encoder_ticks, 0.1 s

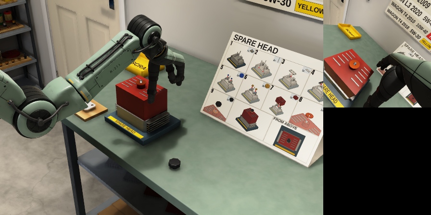R joints -1 32 85 12 -81 -17, 756 77 169, 0 0 -100, 93 36 0, 115, tips 19 -13 147, 31 125 149, 8 126 150, -14 49 80. Torso joints 752. Base. Camera 111 -810 785, 49 69 -53, 81 -58 0
2032,2409,3012,2182,1121,1849,115,19,-13,147,31,125,149,8,126,150,-14,49,80,752,0,0,2048

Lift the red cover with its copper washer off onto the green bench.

1983,2395,3069,2122,1092,1944,115,19,-13,147,31,125,150,8,126,150,-13,49,79,752,0,0,2048
